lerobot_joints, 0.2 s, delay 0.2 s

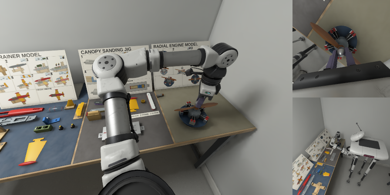R joints -11 112 80 107 66 93 -155, 554 -328 129, 1 1 -100, 83 -55 0, 24. Torso joints 502. Base. Head -11 43. Camera 251 -16 497, 72 -15 -68, -20 -98 0
{"j1.pos": -11.0, "j2.pos": 111.9, "j3.pos": 79.9, "j4.pos": 106.7, "j5.pos": 66.4, "j6.pos": 93.5, "j7.pos": -154.8, "grip.pos": 22, "t1.pos": 501.9, "forward.pos": 0.0, "left.pos": 0.0, "turn_left.pos": 0.0, "pan.pos": -11.4, "tilt.pos": 42.9}

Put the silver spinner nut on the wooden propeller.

{"j1.pos": -10.6, "j2.pos": 109.7, "j3.pos": 78.4, "j4.pos": 106.7, "j5.pos": 68.0, "j6.pos": 95.4, "j7.pos": -137.9, "grip.pos": 0, "t1.pos": 501.8, "forward.pos": 0.0, "left.pos": 0.0, "turn_left.pos": 0.0, "pan.pos": -11.4, "tilt.pos": 42.9}
